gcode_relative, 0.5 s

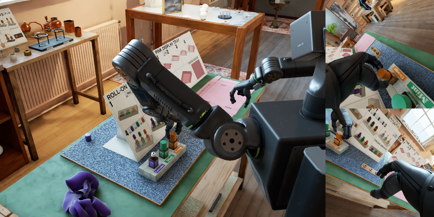R 492 3 1071, 0 0 -100, 77 64 0, 41, tips 12 12 105, 20 66 106, 6 67 106, -8 34 55, -18 33 50. L 443 285 972, 0 0 -100, -65 76 0, 37, tips 13 -15 104, 20 -64 105, 5 -64 105, -8 -33 55, -18 -33 50. Base. Camera -500 443 1678, 85 -10 -52, -12 -99 0

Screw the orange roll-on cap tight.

T1 G91 G1 X-0.3 Y0.2 Z0.1 A0.0 B0.0 C0.0 S41.6
T2 G91 G1 X0.3 Y-0.1 Z0.0 A0.2 B-0.5 C46.8 S38.2
